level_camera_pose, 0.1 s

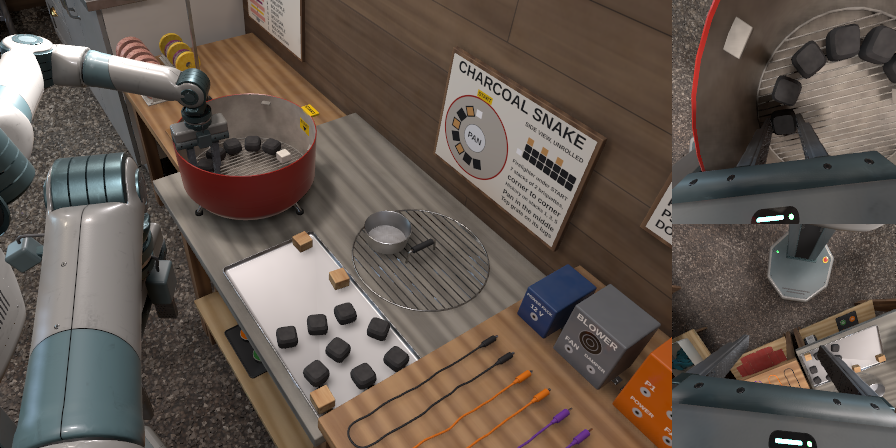R -200 592 372, 0 100 0, -1 0 100, 128. L -304 932 1122, 0 100 0, 89 0 45, 43. Base. Camera 1034, 2 70 72, 100 -3 0
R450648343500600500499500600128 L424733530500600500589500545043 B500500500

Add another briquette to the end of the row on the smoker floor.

L424733531500600500589500545054
